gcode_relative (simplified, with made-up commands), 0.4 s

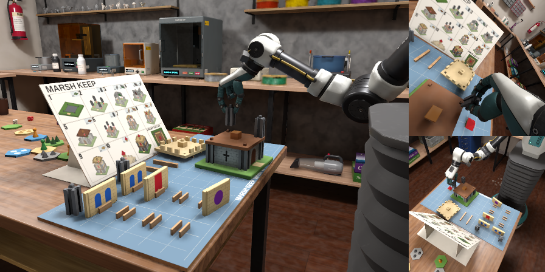R 548 -420 170, 0 -1 -100, 99 -11 1, 18, tips 16 29 124, 24 62 125, 6 61 125, -10 42 56, -22 42 51. Base. Camera 184 507 357, 43 -86 -27, -90 -44 0

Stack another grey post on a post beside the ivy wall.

G91 G1 X0.9 Y7.7 Z-7.0 A0.2 B0.2 C1.2 S3.3
M100 (thumb) 0.0 -2.0 1.0
M100 (index) 0.0 1.0 0.0
M100 (middle) 0.5 1.9 0.9
